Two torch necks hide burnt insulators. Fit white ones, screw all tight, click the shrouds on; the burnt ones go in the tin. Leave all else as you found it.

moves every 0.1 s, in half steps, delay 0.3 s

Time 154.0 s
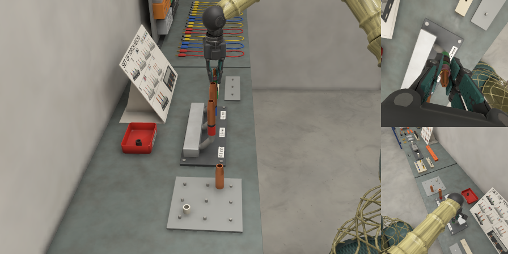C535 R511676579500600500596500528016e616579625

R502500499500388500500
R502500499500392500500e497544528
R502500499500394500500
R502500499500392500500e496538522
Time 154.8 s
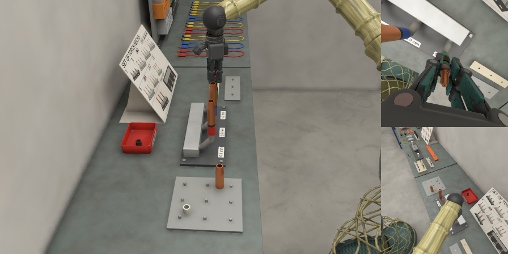C535 R511676579500600500466500594016e615597637

R502500499502392501500
R502500499502392501500e497526512
R502500499502392501500
R502500499502394501500
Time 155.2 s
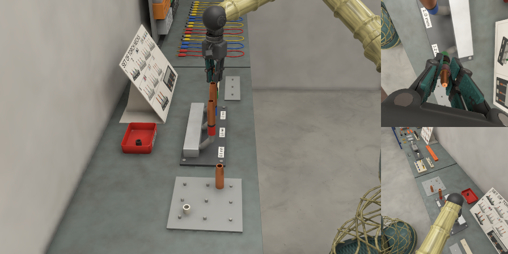C535 R511676579500600500409500541016e614603640

R502500499502394501500e497524510
R503500497502392501500
R502500499500392500500
R502500499500392500500e498520508
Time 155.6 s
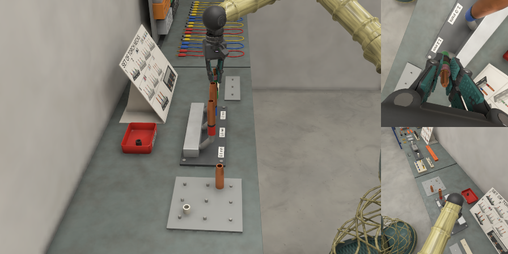C535 R511676579500600500407500464016e613608642

R503500497502394501500
R503500497502396501500
R503500497502396501500e497516505
R503500497500424500500
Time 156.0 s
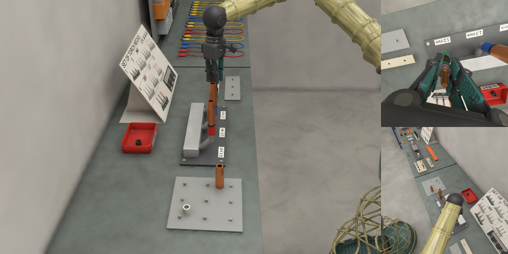C535 R511676579500600500452500412016e613611643

R502500499500464500500
hold
hold
R501498498
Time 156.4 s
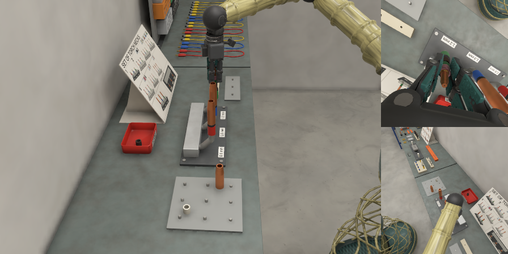C535 R511676579500600500522500402016e613614644

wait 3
R502500499500522500512
R502500499500548500500
R503500497500574500500
R501498496500592500500e501488496
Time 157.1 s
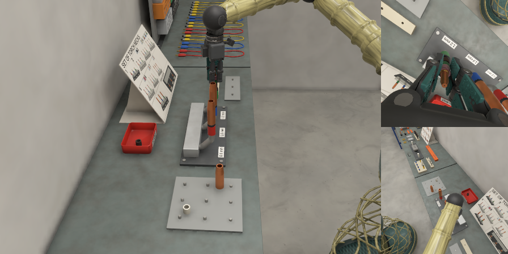C535 R511676579500600500522500402016e613614644

R501498498500602500500
R500500500498604499500
R501500498498604499500e502486494
R501498498500604500500
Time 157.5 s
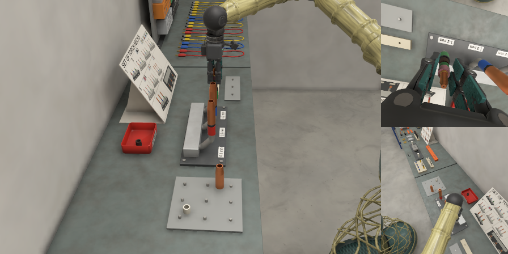C535 R512676579500600500464500407028e613611643

R500500500500604500500
R501498498500604500500e502480492
R501498498500604500500
R501500498500604500500
